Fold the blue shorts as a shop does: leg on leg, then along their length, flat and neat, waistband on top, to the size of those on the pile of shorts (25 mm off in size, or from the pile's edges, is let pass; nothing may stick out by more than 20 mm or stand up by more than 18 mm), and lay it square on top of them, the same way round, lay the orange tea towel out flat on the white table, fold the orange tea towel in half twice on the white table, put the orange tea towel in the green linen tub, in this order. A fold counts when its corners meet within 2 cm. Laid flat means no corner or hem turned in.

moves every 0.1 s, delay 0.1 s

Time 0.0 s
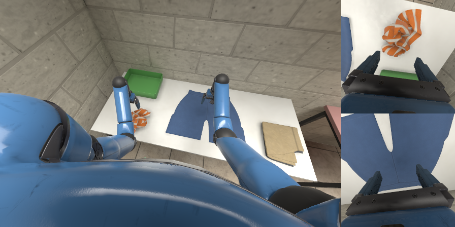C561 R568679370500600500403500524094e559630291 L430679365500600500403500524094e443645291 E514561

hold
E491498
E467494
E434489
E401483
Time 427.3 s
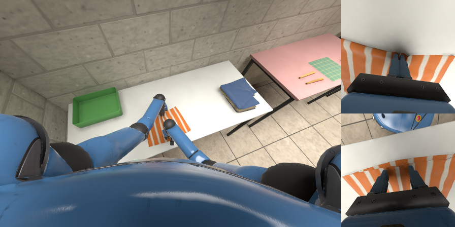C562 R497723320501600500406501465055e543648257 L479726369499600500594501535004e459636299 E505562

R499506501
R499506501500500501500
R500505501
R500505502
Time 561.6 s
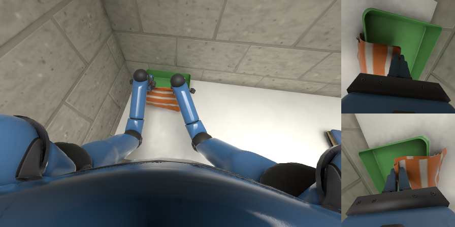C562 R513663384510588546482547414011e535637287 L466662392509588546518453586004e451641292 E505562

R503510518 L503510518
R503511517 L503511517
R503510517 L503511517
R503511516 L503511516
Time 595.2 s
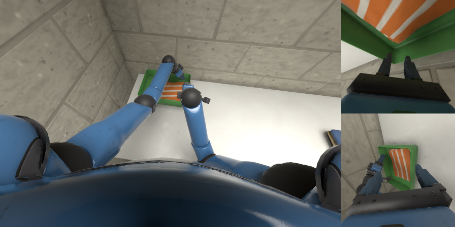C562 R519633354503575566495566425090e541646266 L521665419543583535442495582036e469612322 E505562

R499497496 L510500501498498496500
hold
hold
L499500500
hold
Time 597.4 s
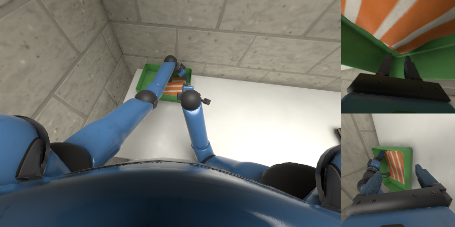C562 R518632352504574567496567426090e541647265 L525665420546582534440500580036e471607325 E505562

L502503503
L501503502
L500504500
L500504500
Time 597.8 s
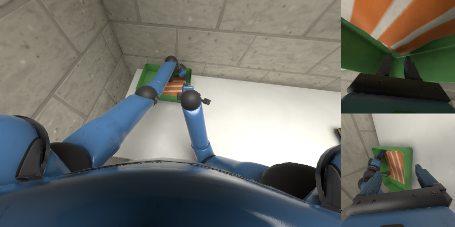C562 R518632352504574567496567426090e541647265 L526667421546582534440500580036e472602328 E505562

L500505500
L500504500
L500504499
L500503500
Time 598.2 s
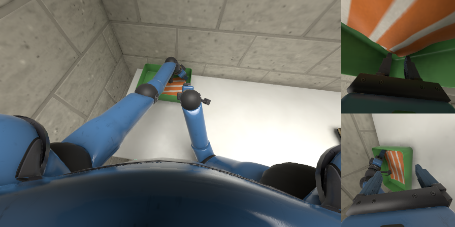C562 R518632352504574567496567426090e541647265 L526669421546582534440500580036e473601328 E505562

L500503500
L500502500
hold
hold
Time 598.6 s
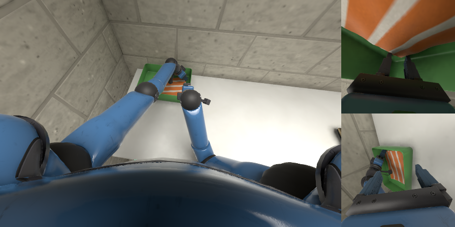C562 R518632352504574567496567426090e541647265 L526670421546582534440500580036e473599329 E505562

hold
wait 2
L500501500
L500502500
hold
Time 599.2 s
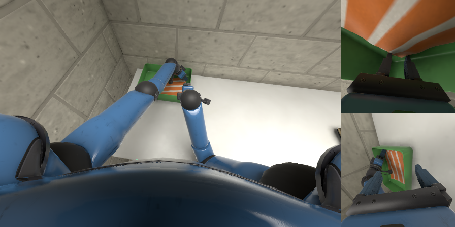C562 R518632352504574567496567426090e541647265 L526671421546582534440500580036e473598330 E505562

hold
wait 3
L500502499
L500503500500499501500
L500503500500495501500
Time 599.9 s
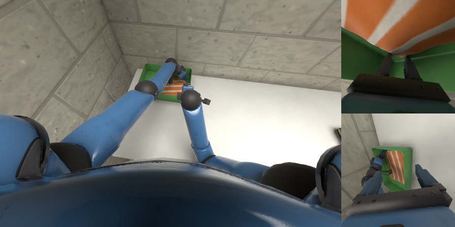C562 R518632352504574567496567426090e541647265 L526671421546582534440500580036e473598330 E505562

L500503500500492500500
L500502501500490500500
L501503501500490500497
L501503502500492500500
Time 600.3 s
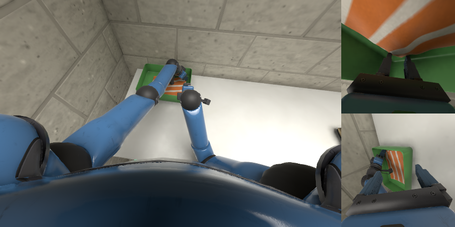C562 R518632352504574567496567426090e541647265 L526671422542582539432500573036e474603327 E505562

L500503502500495500500
L499503501500497501497
hold
hold
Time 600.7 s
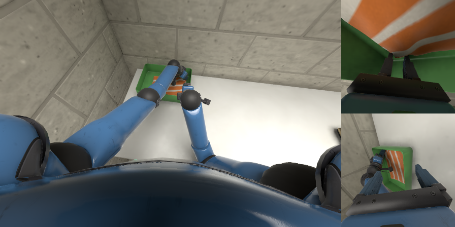C562 R518632353504574567496567426090e541647265 L526671423539582542426500567030e474605326 E505562

L500503500500496500500
L500502500500492500500
L500502500500491500500
L500503501500492500503
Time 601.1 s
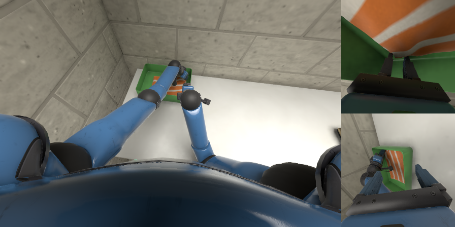C562 R518632352504574567496567426090e541647265 L526671423536582545422500563030e475606325 E505562

L501502501500495501500
L500502500500498501500
hold
hold
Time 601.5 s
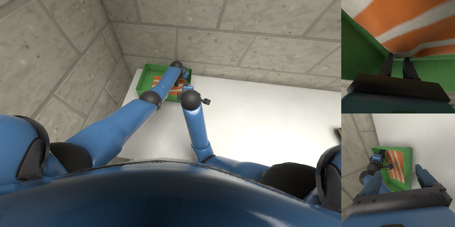C562 R518632352504574567496567426090e541647265 L526671423532582548417500556033e476607324 E505562

L500502499500500500497
hold
L500503499500500500496
L500503499500500500509
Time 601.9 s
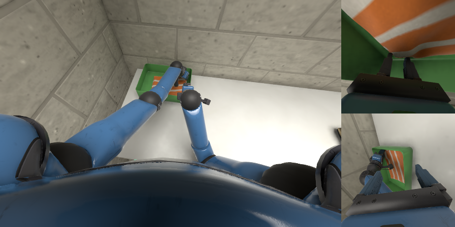C562 R518632352504574567496567426090e541647265 L526671423533582548417500556033e476607323 E505562

L500502499500500501490
L500502500500500501503
hold
hold
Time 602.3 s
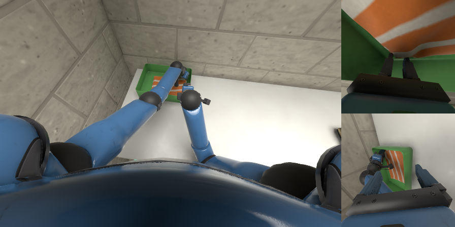C562 R518632352504574567496567426090e541647265 L526671423532581548417500556029e476607323 E505562

hold
hold
L499499499
L499494498
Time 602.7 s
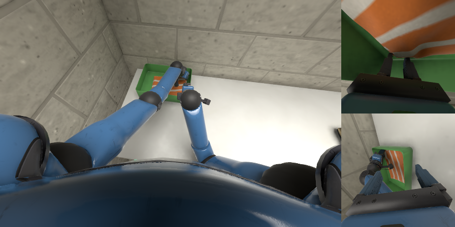C562 R518632352504574567496567426090e541647265 L526670423532581548417500556032e476607323 E505562

L499485499
L499476500
L497470498
L495467497499500500500
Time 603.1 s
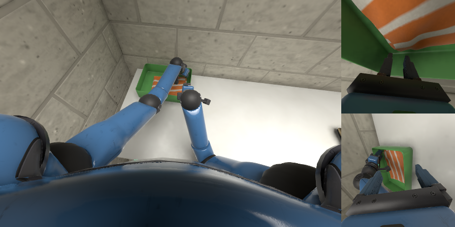C562 R518632352504574567496567426090e541647265 L526663423532582548417500556032e475610322 E505562

L494471497
L493479498
L495489498
hold
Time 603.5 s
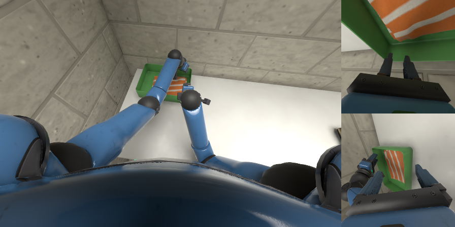C562 R518632352504574567496567426090e541647265 L523652422532582547417500556032e474612321 E505562

hold
hold
L489494495501498500508
L477488489501496500520
L466484484501494499500
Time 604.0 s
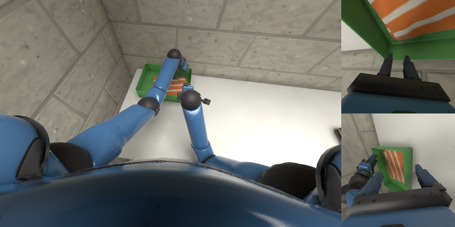C562 R518632352504574567496567426090e541647265 L521650421532582548417500555032e472614319 E505562

L459481480501493499532
L458482477501493500500
L458483476501493500526
L459486475501493499500
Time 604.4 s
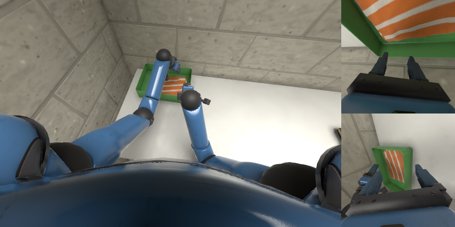C562 R518632352504574567496567426090e541647265 L505643412528581552412500547062e465626311 E505562

L459487474501493499505
L460488472501493500500
L460489471501493500505
L460490470501493500500
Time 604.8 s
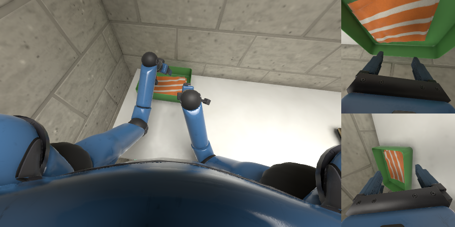C562 R518632352504574567496567426090e541647265 L487637401523579557407500538078e457634302 E505562

L461490468501493500505
L461491467501493500500
L462493467501493500504
L465494468501493500500
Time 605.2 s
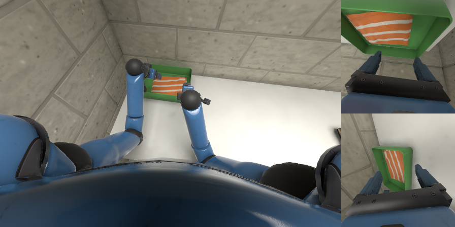C562 R518632352504574567496567426090e541647265 L469632387517578561404500528088e451640293 E505562

L469495470501494500500
L476497476500496500500
L482499482500497500500
L490500490
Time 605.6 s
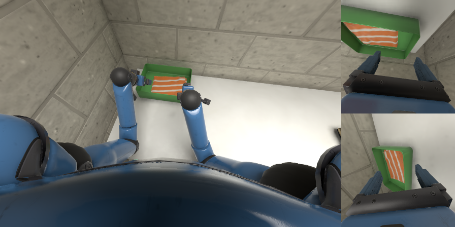C562 R518632352504574567496567426090e541647265 L456630374512577563402500520092e447644284 E505562

L497500497500499500500
hold
hold
E493497
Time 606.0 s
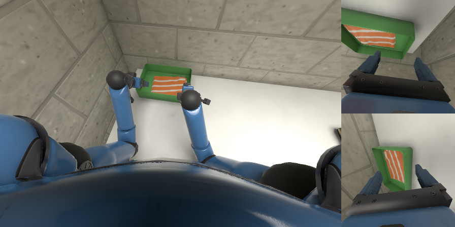C562 R518632352504574567496567426090e541647265 L453630372511576564402500518092e446645282 E505562

E471489
E439478
E405466
E380457
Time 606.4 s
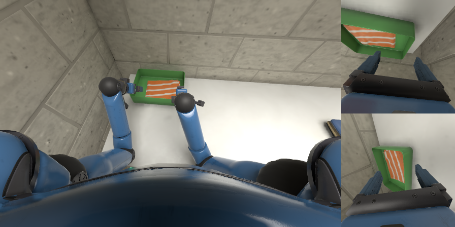C559 R506633353497574567504567426090e538647269 L439631365504576564400500507092e441646275 E499560

E367452
E369452
E385458
E414469
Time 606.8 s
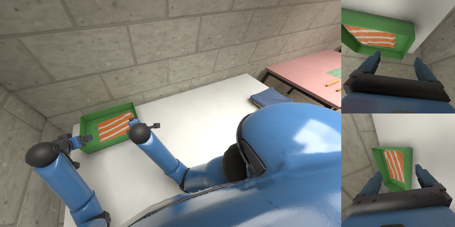C548 R443636337462574555542567439090e514651281 L380634313470576557411500454092e428649237 E467548

E450482
hold
hold
hold
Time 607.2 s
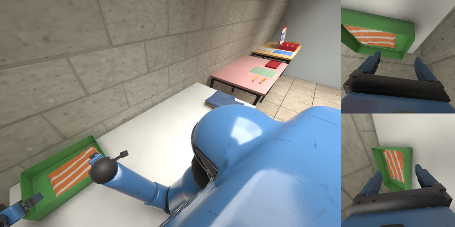C542 R415638315448574542558567453090e499653282 L361636273455576546428500431092e430651215 E451542

hold
hold
hold
hold
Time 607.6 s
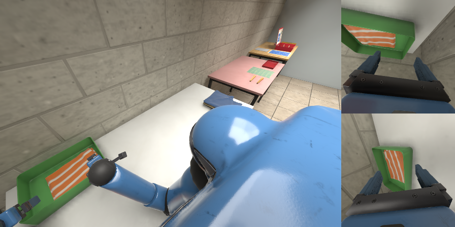C542 R414638314448574542558567454090e499653282 L361636272455576546429500430092e430651214 E450542

hold
hold
hold
hold
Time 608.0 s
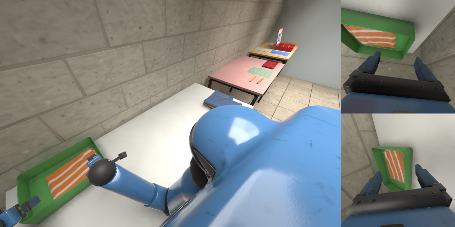C542 R414638314448574542558567454090e499653282 L361636272455576546429500430092e430651214 E450542

done
